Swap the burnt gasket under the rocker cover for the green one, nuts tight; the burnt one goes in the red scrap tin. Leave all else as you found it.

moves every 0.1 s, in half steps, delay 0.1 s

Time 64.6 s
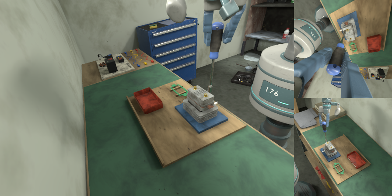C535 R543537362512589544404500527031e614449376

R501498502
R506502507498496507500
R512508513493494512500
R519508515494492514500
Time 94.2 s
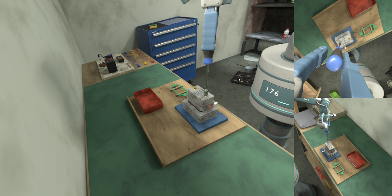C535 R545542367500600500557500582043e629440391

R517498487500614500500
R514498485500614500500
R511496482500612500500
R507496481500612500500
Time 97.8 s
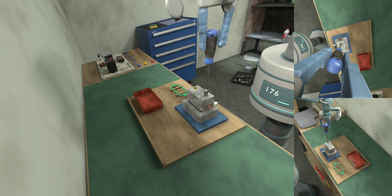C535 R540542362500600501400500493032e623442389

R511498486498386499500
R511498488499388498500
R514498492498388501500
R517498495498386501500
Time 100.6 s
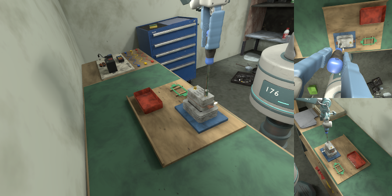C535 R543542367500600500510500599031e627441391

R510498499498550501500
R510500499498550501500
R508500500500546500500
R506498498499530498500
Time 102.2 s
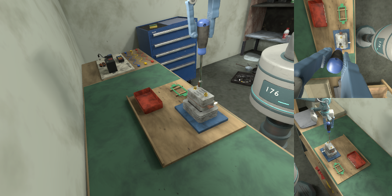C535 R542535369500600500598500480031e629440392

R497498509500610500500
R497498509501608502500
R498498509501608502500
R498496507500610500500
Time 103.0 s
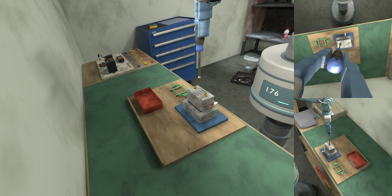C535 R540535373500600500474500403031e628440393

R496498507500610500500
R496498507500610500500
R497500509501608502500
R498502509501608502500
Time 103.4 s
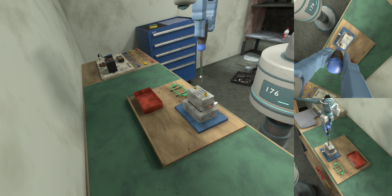C535 R539535375500600500417500445031e627441393

R500506508501606502500
R498510507502594499500
R499510504502576499500
R501504502500544500500
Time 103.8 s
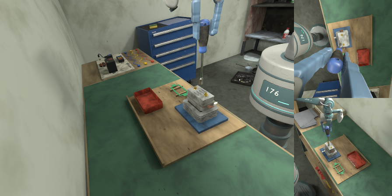C535 R538538376500600500402500521031e625441393

hold
hold
R502498501500500500500
R502498499500502500500
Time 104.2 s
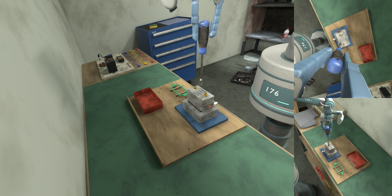C535 R538538376500600500404500527031e625441393

R503500495505508503500
R504500493509512508500
R503502491509516510500
R503502489509516510500
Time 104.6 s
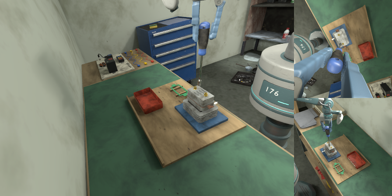C535 R538539375496600505406494535031e627441392

R501502489509516510500
R502502491509514508500
R503504497
R502504501501502502500
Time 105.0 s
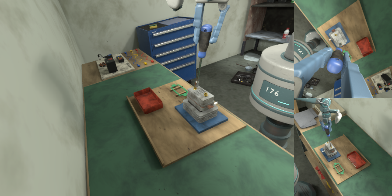C535 R538540373491599511411487543031e628441391

R501504504
R501504502
R499502502
R497502505
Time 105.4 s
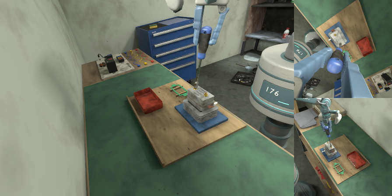C535 R537541374491599511411487543031e627441391

R494502508
R493502511
R489502514497500497500
R484502517491500492500
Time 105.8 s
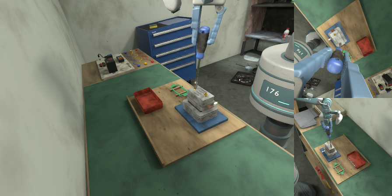C535 R536541375494599509411491544031e625442391

R483504520489496491500
R486506517489490491500
R493506506494478495500
R501506498500466500500
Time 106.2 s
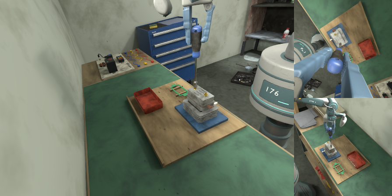C535 R532541378502600501407501537031e619444393

R505506490501452502500
R505506490501444502500
R505506494500462500500
hold
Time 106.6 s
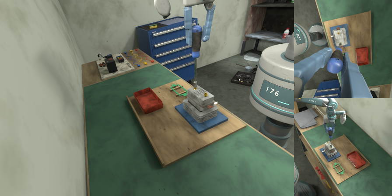C535 R533541377500600502400500505031e620443392

hold
R505506496498480501500
R507506494500460500500
R508506491500450500500
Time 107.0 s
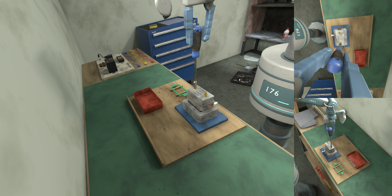C535 R533541376500600502400500490031e620443392

R508506493499448498500
R508506493499448498500
R509506495499448498500
R511506495499448498500
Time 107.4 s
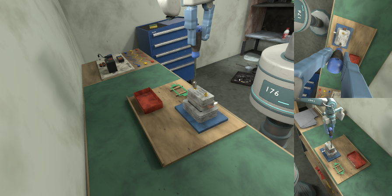C535 R533541375499600502411500454031e621443392

R511506497499448498500
R511506497499448498500
R512506498501450498500
R508506500501468498500
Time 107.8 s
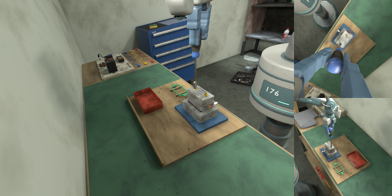C535 R535541374498600501434499425031e622442392

hold
hold
hold
R505488503502502499500
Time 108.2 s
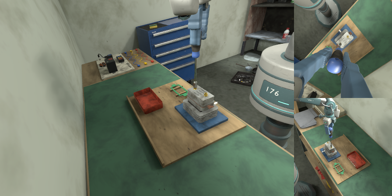C535 R535541374499600501438500422031e622442392

R505472503502510499500
R505472503500538500500
R507486502500570500500
R507498504500590500500
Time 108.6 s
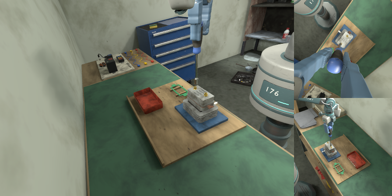C535 R536537374500600501418500442031e624442392

R506500505501598502500
R506500507502602501500
R508500506502600499500
R507500504500586500500
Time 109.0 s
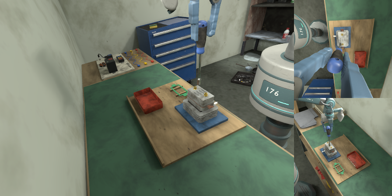C535 R537538376501600502401501513031e624442393

R507500504501568502500
R505498503501540502500
hold
hold
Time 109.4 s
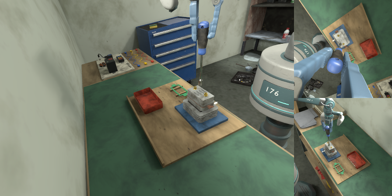C535 R537538376500600501410500544031e624442393

hold
R507498502499492504500
R509500508498482509500
R512500511497478511500
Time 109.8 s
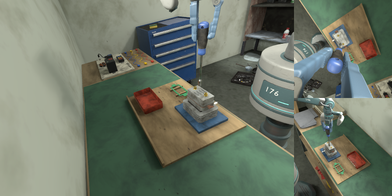C535 R538539377497600501408497538031e627441394

R511500509497478511500
R511502509500478513500
R509502508499480511500
R506504505500488506500
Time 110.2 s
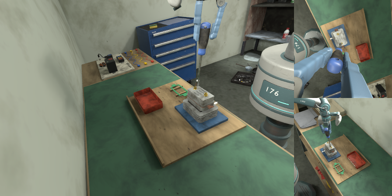C535 R539540379489599498403489523031e633439395

R500504500
R499506498
R502504499
hold
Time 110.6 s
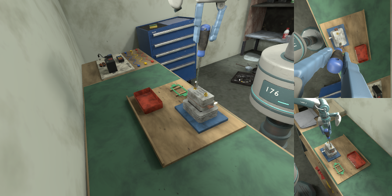C535 R539541379488599498403489521031e632439395

hold
hold
hold
R499500498
R495502497
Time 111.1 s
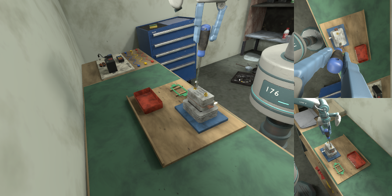C535 R539541379488599498403488521031e633439395

R493502496
R488502495
R484502494501500496500
R479502494503500489500
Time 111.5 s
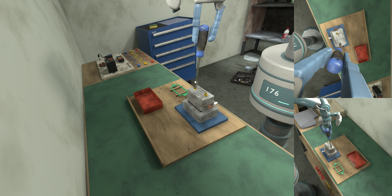C535 R537541379490599499403491521031e628440394

R477502492504496486500
R483504493504490486500
R494504493502480493500
R505502494500468500500
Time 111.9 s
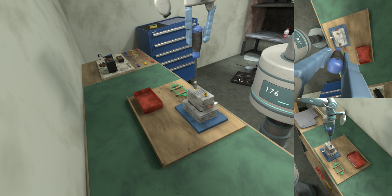C535 R532542377501600502401501515031e619444392

R509496495500452500500
R508496493500446500500
R505496494499462498500
R503496497501482498500
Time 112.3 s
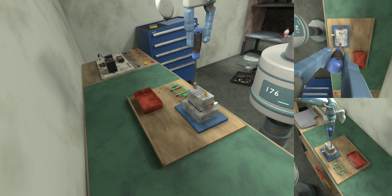C535 R533542376500600502401500487031e620443392

hold
hold
hold
hold
R508498493500450500500
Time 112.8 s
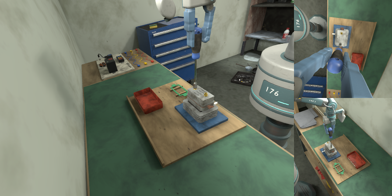C535 R533542375500600502402500480031e620443392

R514498490500400500500
R517500489499380498500
R519502492499382498500
R520502498499382498500
